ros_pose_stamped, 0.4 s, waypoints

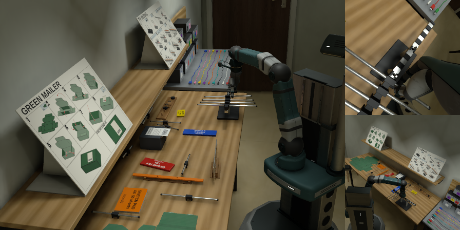R 44 -447 139, 44 42 -79, -58 -54 -61, 0, tips 16 37 124, 17 55 125, 6 45 63. Base. Camera 1300 1064 1025, -44 -77 -45, -85 52 -7
pose: {position: {x: 0.0440, y: -0.4470, z: 0.1385}, orientation: {x: -0.867, y: 0.378, z: -0.124, w: 0.298}}
gripper: {position: 0.0000}
thumb: {thumb_x: 0.0158, thumb_y: 0.0370, thumb_z: 0.1241}
index: {index_x: 0.0170, index_y: 0.0550, index_z: 0.1255}
middle: {middle_x: 0.0063, middle_y: 0.0447, middle_z: 0.0627}
base: {forward: 0.0000, left: 0.0000, turn_left: 0.000}

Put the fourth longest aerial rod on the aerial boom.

pose: {position: {x: 0.0445, y: -0.4454, z: 0.1356}, orientation: {x: -0.868, y: 0.375, z: -0.122, w: 0.302}}
thumb: {thumb_x: 0.0171, thumb_y: 0.0454, thumb_z: 0.1213}
index: {index_x: 0.0170, index_y: 0.0470, index_z: 0.1235}
middle: {middle_x: 0.0063, middle_y: 0.0446, middle_z: 0.0626}
base: {forward: 0.0000, left: 0.0000, turn_left: 0.001}
